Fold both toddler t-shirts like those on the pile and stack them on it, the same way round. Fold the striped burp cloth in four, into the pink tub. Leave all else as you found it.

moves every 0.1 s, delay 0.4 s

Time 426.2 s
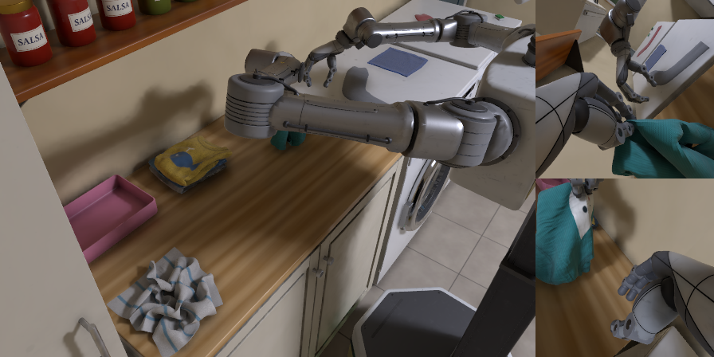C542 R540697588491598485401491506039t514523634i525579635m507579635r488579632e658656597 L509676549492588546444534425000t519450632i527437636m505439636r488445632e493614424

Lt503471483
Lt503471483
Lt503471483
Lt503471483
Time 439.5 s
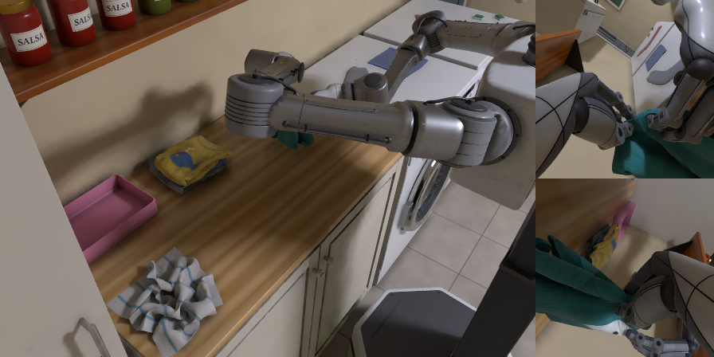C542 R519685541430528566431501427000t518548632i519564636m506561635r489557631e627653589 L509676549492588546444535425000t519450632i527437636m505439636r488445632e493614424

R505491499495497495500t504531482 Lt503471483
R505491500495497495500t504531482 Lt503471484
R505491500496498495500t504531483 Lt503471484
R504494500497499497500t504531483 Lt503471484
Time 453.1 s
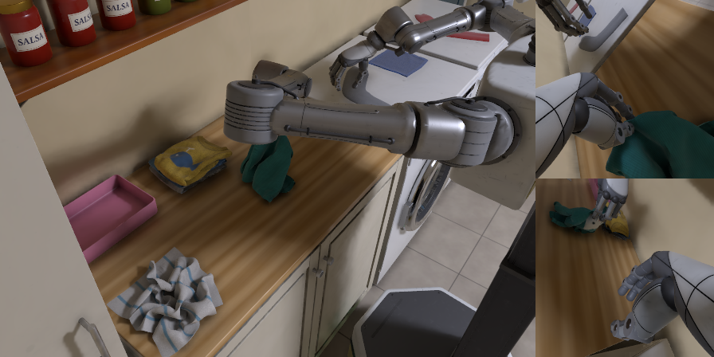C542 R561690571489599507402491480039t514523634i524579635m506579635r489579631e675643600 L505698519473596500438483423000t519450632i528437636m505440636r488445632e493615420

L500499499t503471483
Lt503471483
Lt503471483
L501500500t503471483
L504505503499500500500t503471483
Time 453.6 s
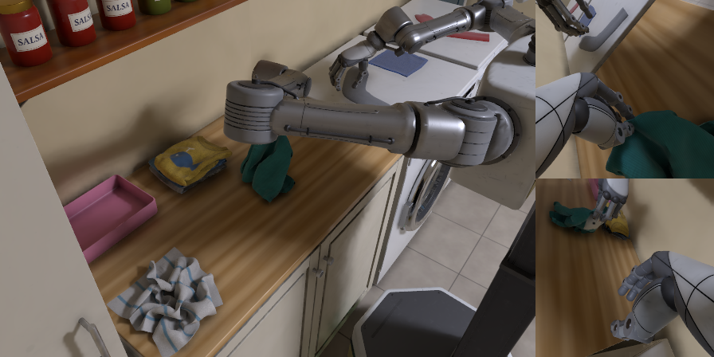C542 R561690571489599507402491480039t514523634i524579635m506579635r489579631e675643600 L505698520473596500438483423000t519450632i528437636m505440636r488445632e493615420

L507511506t503471483
L508514508499500501500t503471483
L507514508t503471483
L507514507499500501500t503471483
L508514506t503471483
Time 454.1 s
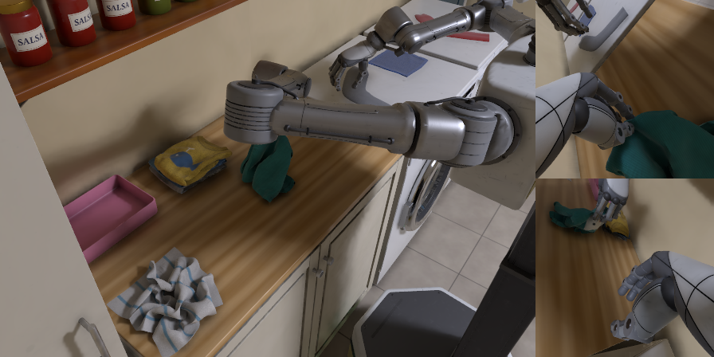C542 R561690571489599507402491480039t514523634i524579635m506579635r489579631e675643600 L506699520473596500438483423000t519450632i528437636m505440636r488445632e493616421

L507513506500500501500t503471483
L507513506500500501500t503471483
L507514506499500501500t503471483
L507516506499500501500t503471483
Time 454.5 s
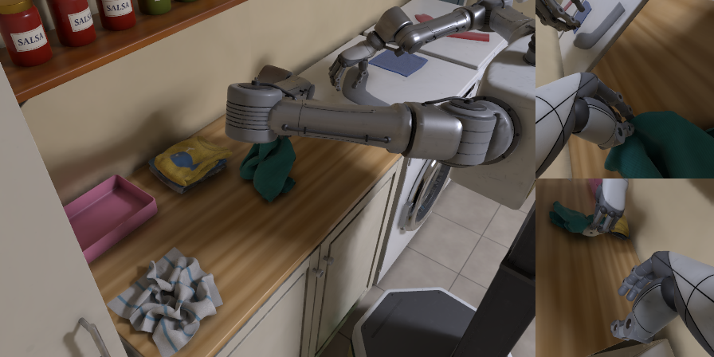C542 R561690571489599507402491480039t514523634i524579635m506579635r489579631e675643600 L508706524473596498438481424000t519450632i528437636m505440636r488445632e493620426

L506516506499500502500t503471483
L506515506t503471483e502509516
L505511504499500501500t503471483e502506514
R501499499 L505507503t503471484m501512494
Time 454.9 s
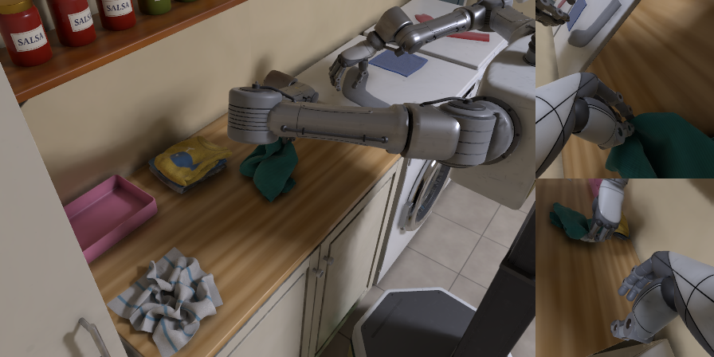C542 R561690571489599507402491480039t514523634i524579635m506579635r489579631e675643600 L511712527472596497439479424000t519450632i528437636m505440636r488445632e493625431

L503502502t502480489i494519492m501509495r500499500
L502500501t499496498i496509497m501504498r500496500
L502499500501500499500t498512502i498500499m500497499r500492499
L502498500t498511503i499503499m500499500r500495500
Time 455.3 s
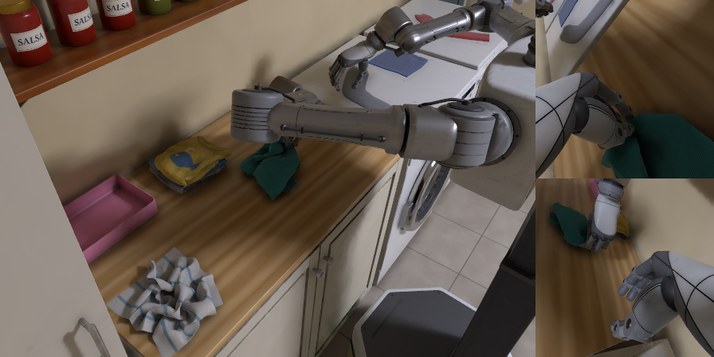C542 R561690571489599507402491480039t514523634i524579635m506579635r489579631e675643600 L513719530470595495439477424000t519450632i528437636m505440636r488445632e494628436

L501498500t498514503i499499500m500496500r500494500
L501497500501501500500t499507501i500498500r500497500
L501497500502501499500t499505500i500494500m500495500r500494500
L501496499t500499500i500499500m500499500r500499500
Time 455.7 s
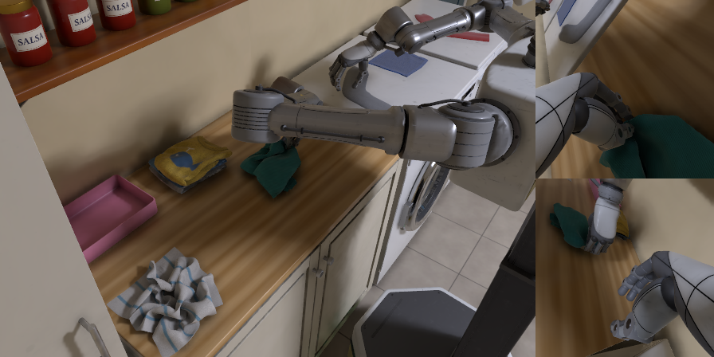C542 R561690571489599507402491480039t514523634i524579635m506579635r489579631e675643600 L514719531470595495439477424000t518453632i525437636m506439636r488441631e494629437

L501493498501497498500t500501500i500497500m500497500r500497500
L500488498501495496500m500499500
L499482497501495496500t499505500i500495500m500495500r500495500
L499479497501495496500t500501500i500499500m500499500r500499500
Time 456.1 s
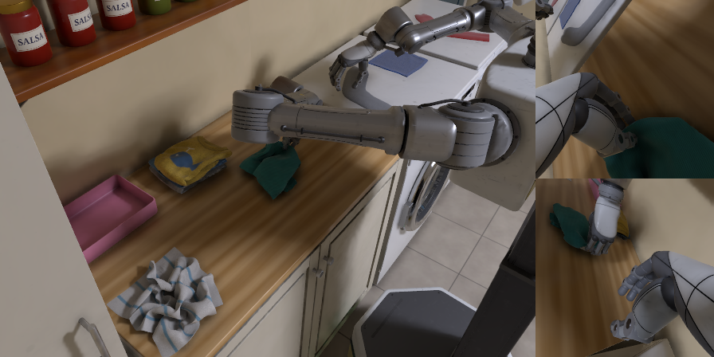C542 R561690571489599507402491480039t514523634i524579635m506579635r489579631e675643600 L514719532471596497438479424014t516465634i525436635m506435635r488435631e494629437

L500479496500495496500t500503500i500497500m500497500r500497500
L499481496500494495500t499505500i500494500m500495500r500495500
L499485495501491495500t499507500i500493500m500493500r500493500
L498489494502488496500t500500499i501500500m501500500r501500500
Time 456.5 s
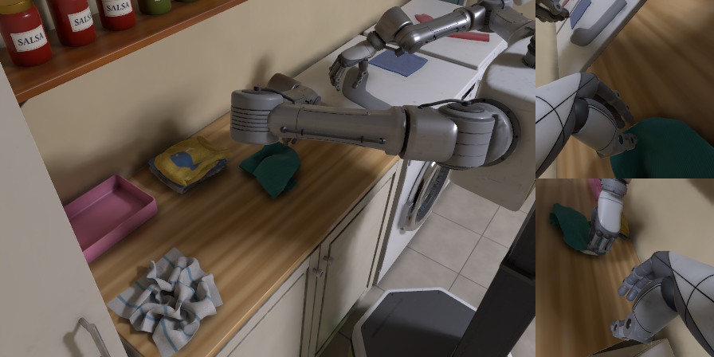C542 R561690571489599507402491480039t514523634i524579635m506579635r489579631e675643600 L514714531475597497442483421019t516467635i525432635m506432636r488431631e494627434

L498491493502487496500t500501500i500499500m500499500r500499500
L497491491502486496500t500502500i500498500m500498500r500498500
L496490490502486496500
L495491489501486496500t500501500i500499500m500499500r500499500
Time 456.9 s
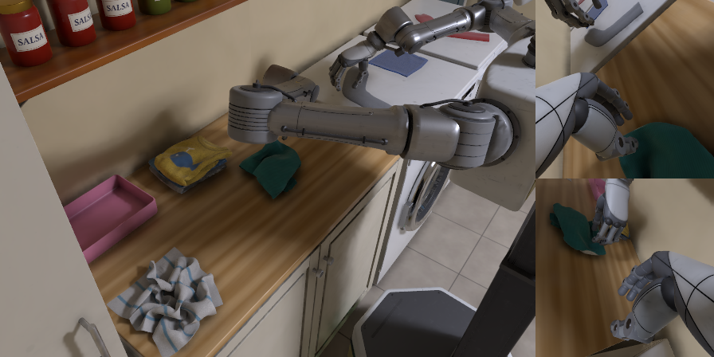C542 R561690571489599507402491480039t514523634i524579635m506579635r489579631e675643600 L514706530482598496449487415030t515472635i525426635m506426636r488426631e493623430

L495492487501486496500t500502500i500499500m500499500r500499500
L494491486502486496500
L493492485502487496500i500499500m500499500r500498500e500499481
L492493484502487496500i500499500r500499500e501498482
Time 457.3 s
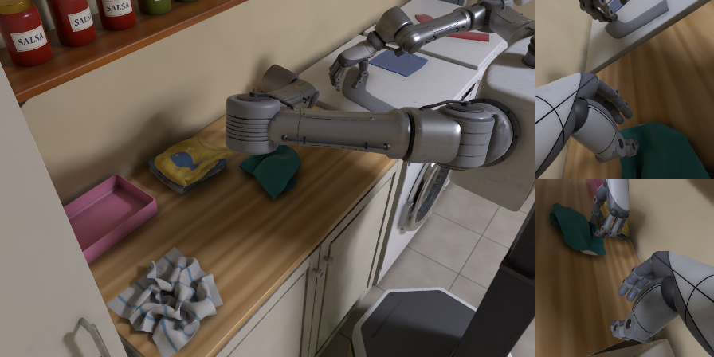C542 R561690571489599507402491480039t514523634i524579635m506579635r489579631e675643600 L513702527489599496467492406034t514474634i525424635m506424636r489424631e492624422

L491493482502486496500
L491494480501486496500t500501500i500499500m500499500
L490494480501486496500
L490495479502486496500
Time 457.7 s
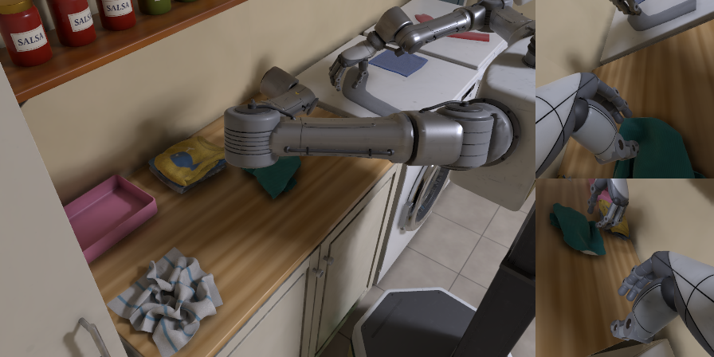C542 R561690571489599507402491480039t514523634i524579635m506579635r489579631e675643600 L510699521496600497487496401036t514476634i525423635m506423636r489422631e492624414

L489495478502486496500
L489496476501487496500r500499500
L488497476501487496500
L488498475502486496500
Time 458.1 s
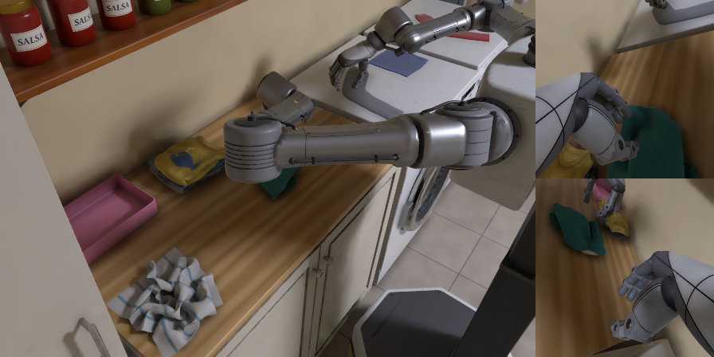C542 R561690571489599507402491480039t514523634i524579635m506579635r489579631e675643600 L506696513503600499508499400038t514476634i525422635m507422636r489422631e493624403

L487498474502486496500
L488498474501488497500
L493499484500492498500
hold
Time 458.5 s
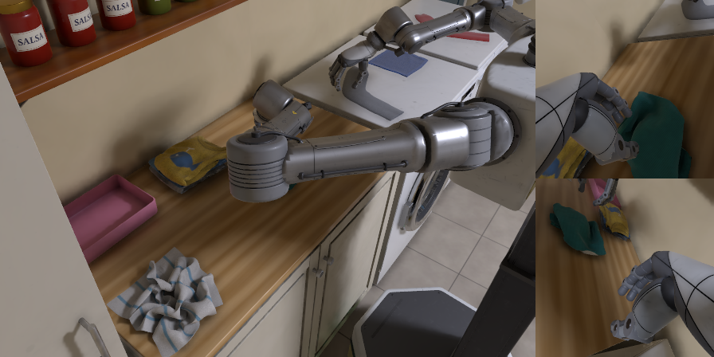C542 R561690571489599507402491480039t514523634i524579635m506579635r489579631e675643600 L501695504509600503528500404038t514476634i525422635m507422636r488421631e496624391

L501500500
hold
hold
hold
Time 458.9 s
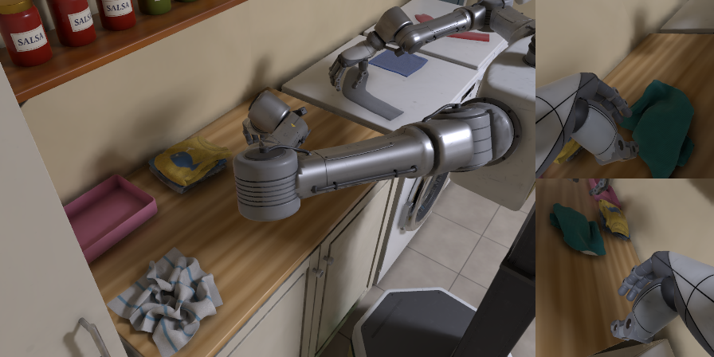C542 R561690570489599507402491480039t514523634i524579635m506579635r489579631e675643600 L497694494513599507544500410038t514477634i525422635m507422636r488421631e500623381

hold
hold
hold
R493501489500497499500 L494497494501501500500
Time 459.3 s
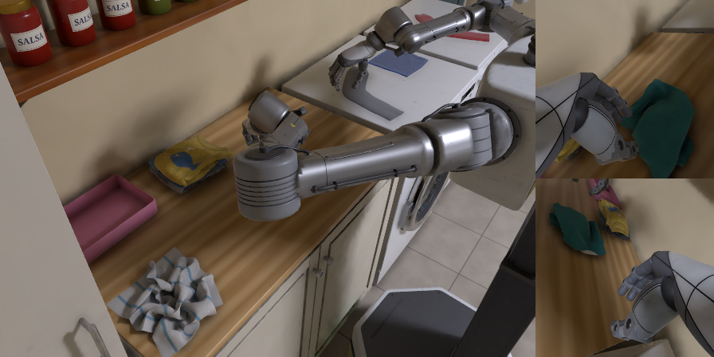C542 R561690571490599507402491480039t514523634i524579635m506579635r489579631e675643600 L497695494513599506544500410038t514477634i525422635m507422636r488421631e500623381

R485503477500494499500 L487496489502502500500
R482504472500493499500 L483496487503502500500
R481504472500493499500 L483496487
R482503474500492499500 L484495487502501499500
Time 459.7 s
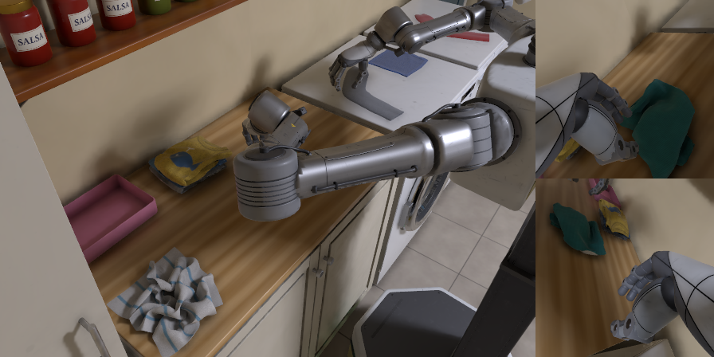C542 R561690570490599507402491480039t514523634i524579635m506579635r489579631e675643600 L496694494513599506544500410038t514477634i525422635m507422636r488421631e500623381

R483504474500492499500 L485495488502502499500
R483503474499493499500 L484496488502502500500e504488494
R483503474499493499500t500499500i500501500r500501500 L484496488502502500500
R482503474500492499500 L484495488502501499500
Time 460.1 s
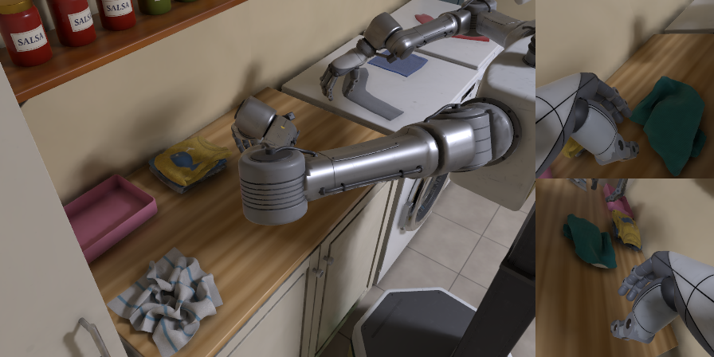C542 R553692559491599506405493469039t514523634i524579635m506579635r489579631e664646599 L489693489513599509542503409038t514477634i525422635m507422636r488421631e502620376

R483504474500492500500e470501493 L485496488502501499500
R483503474499493500500 L484496488502502500500
R483504474499493499500t500499500m500501500 L484495488502502500500
R482503474500493499500 L485495488502502500500
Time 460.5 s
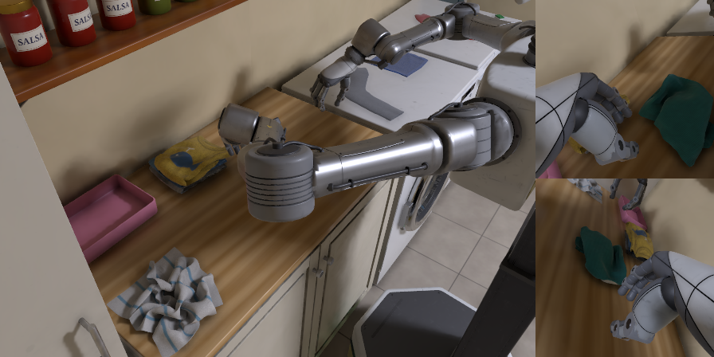C542 R545694547493600504409495459040t514523634i525579635m506579635r489580631e651649598 L482691484515598512539506408038t514477634i525422635m507422636r488421631e504615373

R483504474500493499500 L486496489
R483503474500492500500 L492497493
R483503474499492500500r500501500 L498498497500500500500
R483503474499493499500
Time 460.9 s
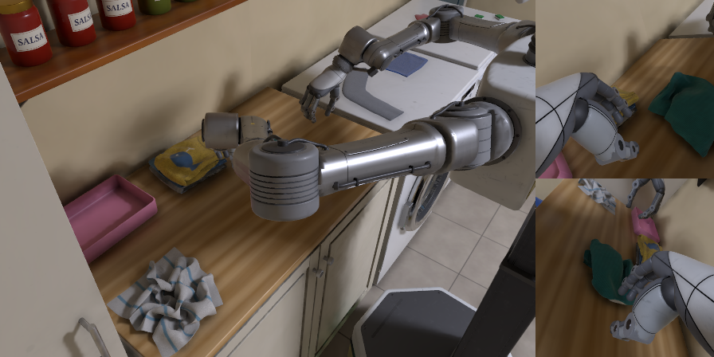C542 R537696536494600503414496449041t514522634i525580635m506580635r489580631e638649594 L474690478516598515537508407038t514477634i525422635m507422636r488421631e506612371

R483504474500493499500
R483503474500493500500
R483503474499493500500
R483503474499492499500
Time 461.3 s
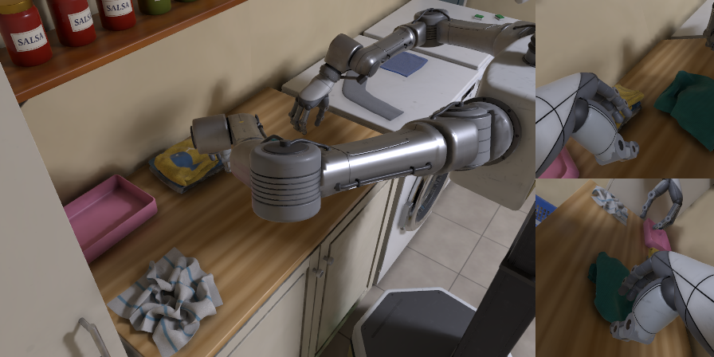C542 R529698524495600502421497439042t514522634i525580635m506580635r489581631e625650589 L471689476516597516536509407038t514477634i525422635m507422636r488421631e507611370

R483503474500492499500t500499500i500501500m500501500
R483503474500493499500
R483503474500493500500
R483503474500493500500
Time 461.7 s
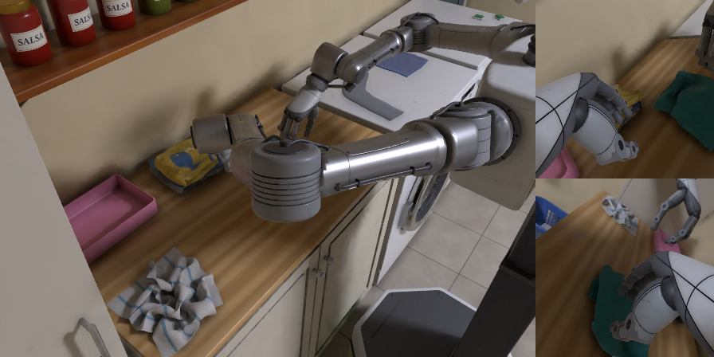C542 R521700513497600501428498431042t514522634i525580635m506580635r489581631e614650582 L471689476516597516536509407038t514477634i525422635m507422636r488421631e507611370

R483503474500493500500r500501500
R482503474499493499500
R484503476499493499500
R491501485
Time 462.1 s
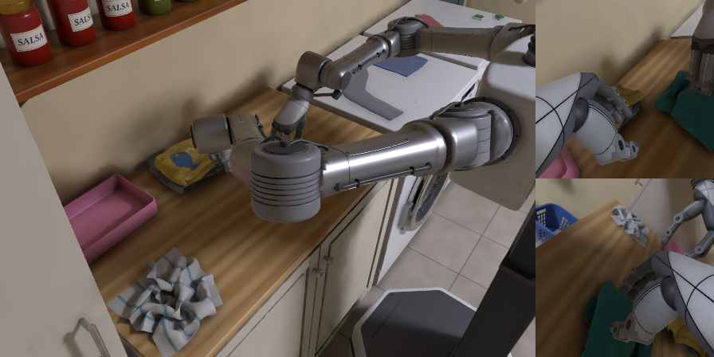C542 R513702501498600501436500423043t514521634i525581635m506581635r489581631e602650573 L471689476516597516536509407038t514477634i525422635m507422636r488421631e507611370

R498499495500499501500
hold
R503499501
hold
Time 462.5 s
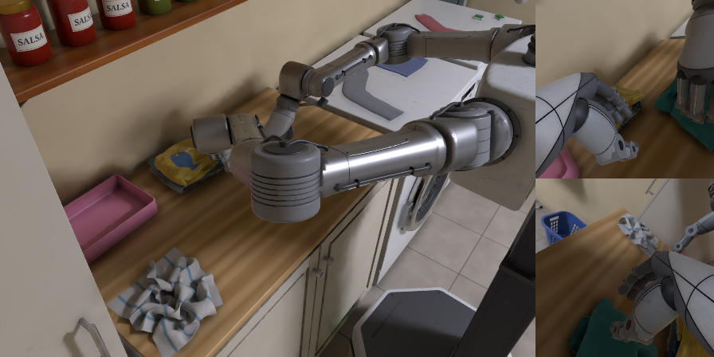C542 R505703491501600500444500417044t514521634i525581635m506581635r489582631e592650561 L471690476516597516536509407038t514477634i525422635m507422636r488421631e507611370

hold
R497508493500499500500r500499500
R494517488500498499500t500501500i500499500m500499500
R493520486499497499500e488509479
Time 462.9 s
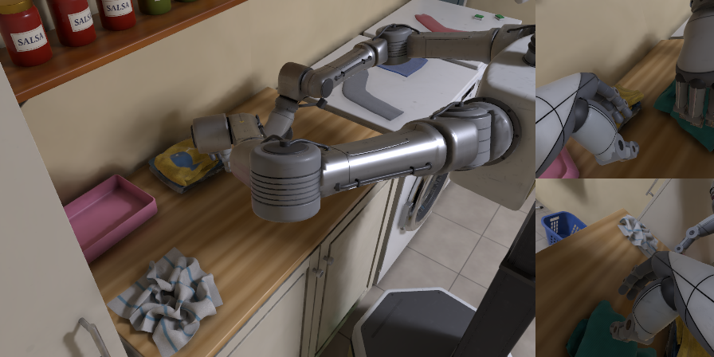C542 R505703490500600500445500417044t514521634i525581635m506581635r489582631e591650560 L471689476516597516536509407038t514477634i525422635m507422636r488421631e507611370

R494518487499497499500r500499500e490507481
R496516490499498499500
R498515494499498499500
R500514498
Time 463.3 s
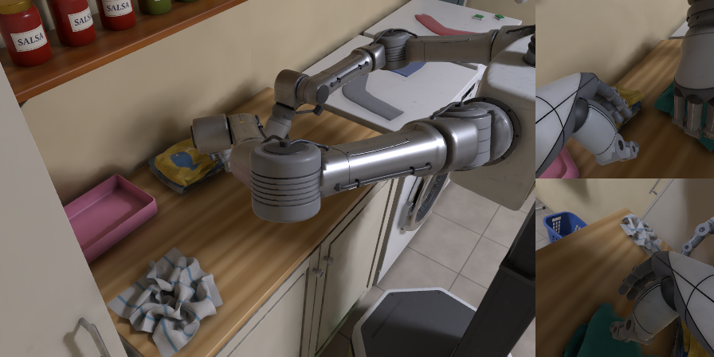C542 R503708487501600500446500416043t514521634i525580635m506580635r489581631e589652556 L471689476516597516536509407038t514477634i525422635m507422636r488421631e507611370

R501513499
R501512500
R502511500
R502510500
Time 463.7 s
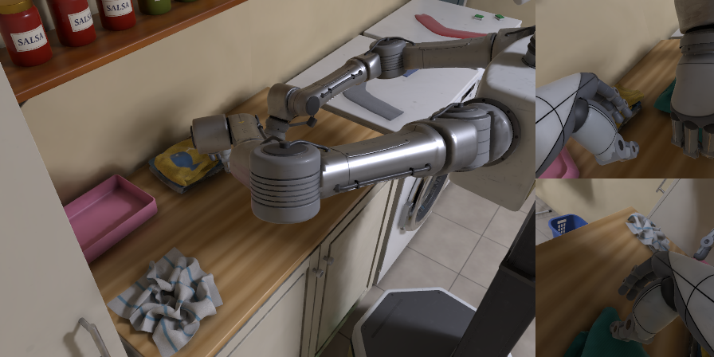C542 R501716483503600498449500414042t514522634i525580635m506580635r489580631e586655550 L471689476516597516536509407038t514477634i525422635m507422636r488421631e507611370

R502510500
R502509500
R501508500
R501506500
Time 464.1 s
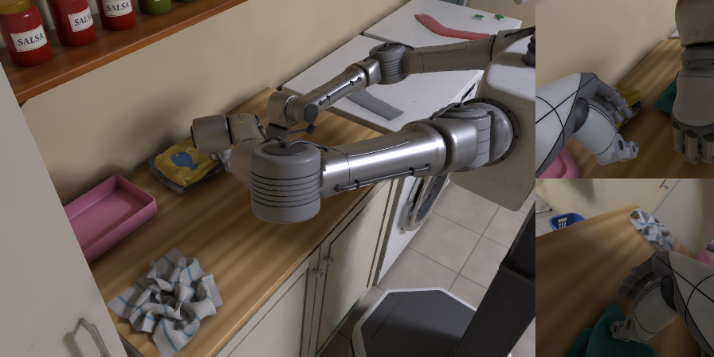C542 R501722483503600498449500414042t514522634i525580635m506580635r489580631e586658548 L471689476516597516536509407038t514477634i525422635m507422636r488421631e507611370

R502505500
hold
hold
Rt500501500
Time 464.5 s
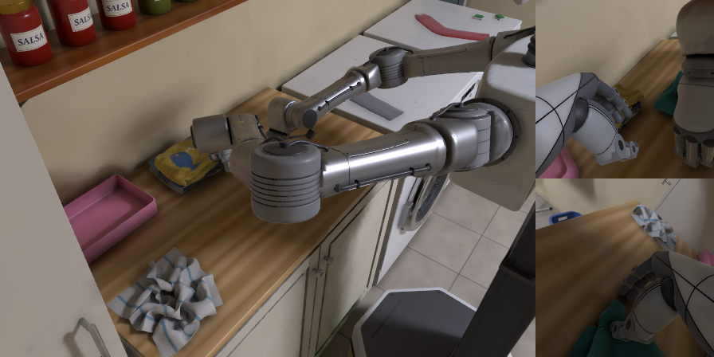C542 R501726483503600498449500414042t514521634i525580635m506580635r489580631e587661547 L471689476516597516536509407038t514477634i525422635m507422636r488421631e507611370

hold
Rt500502500i500498500m500498500r500498500
R502503501t500503500m500499500r500496500
R503502502t501510498i500495499m500497499r500494500
R503502503t500503500i500498500m500497500r500498500
R503502503t500503500i500498500m500499500r500498500
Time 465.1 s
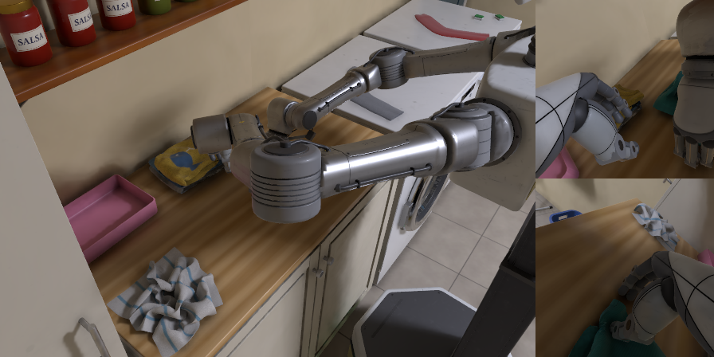C542 R501726483503600499449501414042t514522634i525580635m506580635r489580631e587661546 L471689476516597516536509407038t514477634i525422635m507422636r488421631e507611370

R503501502t501513498i500493499m500496500r500497500
R503501503t500499501i500498500m500498500
Rt500501501i500497500m500496500r500497500
R503501502t500505500i500497500r500496500
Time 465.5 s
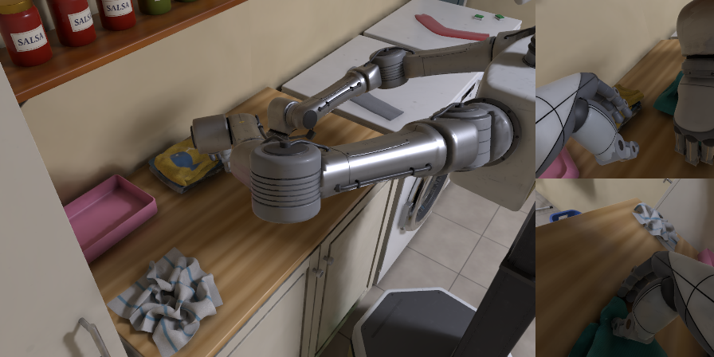C542 R501726484503600499449500414033t515526633i525576635m506577635r489576631e587661547 L471689476516597516536509407038t514477634i525422635m507422636r488421631e507611370

R503501503t501520494i499488497m500494498
R503501503t504533486i498480493m500489496r500496500 L502499501
R503501502t503530486i498482493m500489496r500496500
R503499502t501520490m500492498r500496500
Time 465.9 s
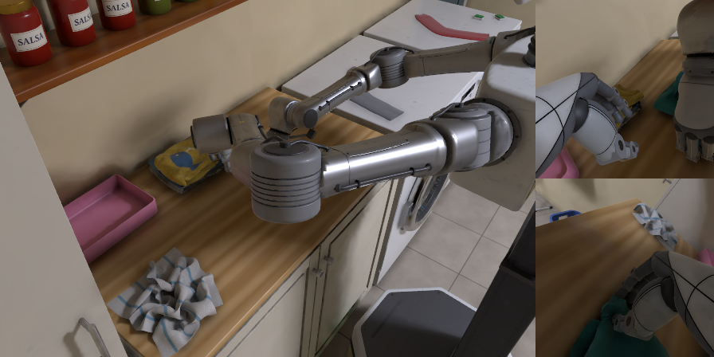C542 R501726485503600498449500414024t516532633i525572635m506573635r489572631e587661548 L471689476516597516536509407038t514477634i525422635m507422636r488421631e507611370

R503498502t501520490i498485495r500497500
R503499503t501520490i498484494m500496499r500497500
R502499502t501519491i498484494m500496499r500497500
Rt501515493i499486495m500497500r500497500
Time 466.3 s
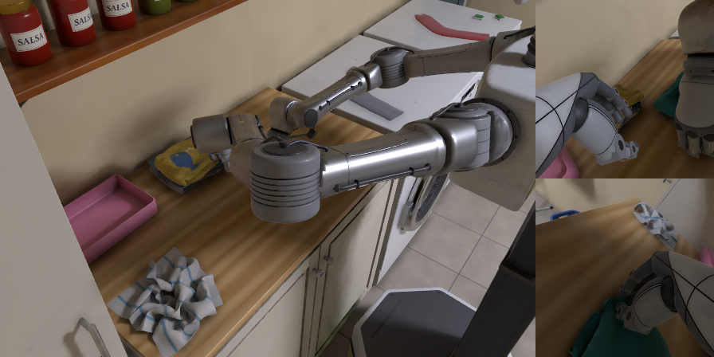C542 R502727486503600498449500414000t519548629i524563633m506563632r489567631e588662549 L471690476516597516536509407038t514477634i525422635m507422636r488421631e507611370

Rt500512495i499487496r500497500
Rt500514495i499486496
Rt501517493i498484495m499496499r500498500
R502499501t502522489i498482493m499494498r500498500
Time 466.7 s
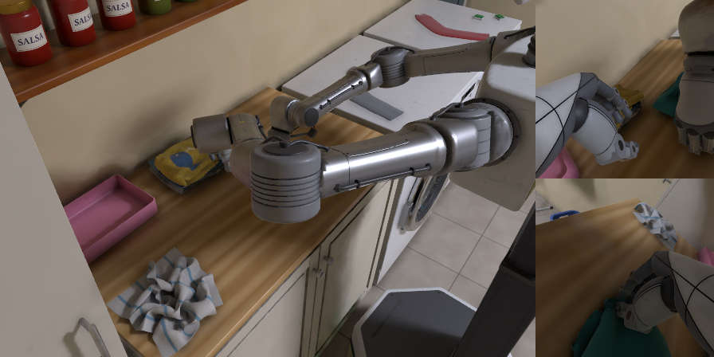C542 R502727487503600498449500414000t519549629i524563634m507561632r489563631e589662549 L471689476516597516536509407038t514477634i525422635m507422636r488421631e507611370

R503500502t502525486i497480491m499493497
Rt503526486i497479491m500493497r500498500
Rt503526486
Rt503526486
Rt503526486i496478491m500493498r500499500
Rt503526486
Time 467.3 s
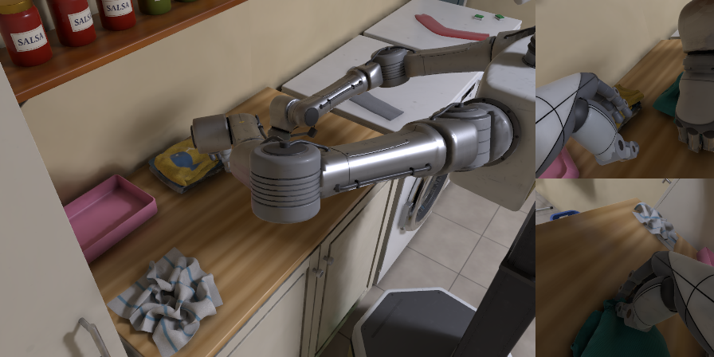C542 R502726487503600498449500414000t519549631i524563635m506559633r489559631e589662550 L471689476516597516536509407038t514477634i525422635m507422636r488421631e507611370

Rt503527485i497477490m500492497r500499500
Rt503527485r500499500
Rt503527485
Rt503527485r500499500
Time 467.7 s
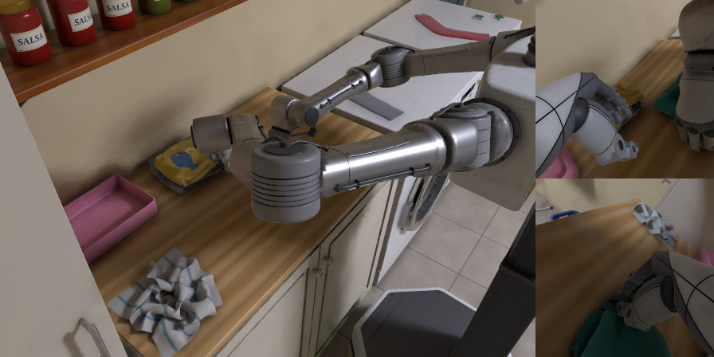C542 R502726487503600498449500414000t519549631i522563635m506558633r489558632e589662550 L471689476516597516536509407038t514477634i525422635m507422636r488421631e507611370

Rt503527485
Rt503527485m499492496r500499500
R502499500t503527485
R503495501500501499500t503527485
R503490502500502499500t503527485
R503486502499503499500t503527485i495477490e499491504
R503486502499503499500t503527485
